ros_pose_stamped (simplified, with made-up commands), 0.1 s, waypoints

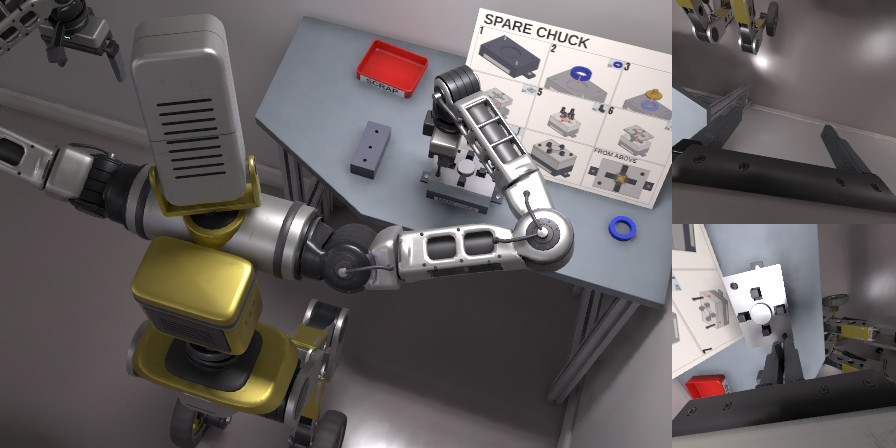R 343 -308 133, 0 0 -100, -100 -1 0, 4. L 278 352 234, 0 0 -100, 0 100 0, 110. Base. Camera -487 -399 1408, 44 17 -88, 31 -95 -2
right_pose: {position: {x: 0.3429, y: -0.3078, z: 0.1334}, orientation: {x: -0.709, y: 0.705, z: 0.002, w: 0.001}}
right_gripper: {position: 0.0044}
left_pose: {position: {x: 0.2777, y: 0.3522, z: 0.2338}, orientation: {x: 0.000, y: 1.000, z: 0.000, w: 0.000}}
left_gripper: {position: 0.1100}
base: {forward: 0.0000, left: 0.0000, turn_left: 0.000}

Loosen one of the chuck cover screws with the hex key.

right_pose: {position: {x: 0.3443, y: -0.3078, z: 0.1334}, orientation: {x: -0.787, y: 0.617, z: 0.002, w: 0.001}}
right_gripper: {position: 0.0001}
left_pose: {position: {x: 0.2780, y: 0.3522, z: 0.2337}, orientation: {x: 0.000, y: 1.000, z: 0.000, w: 0.000}}
base: {forward: -0.0001, left: 0.0000, turn_left: 0.000}
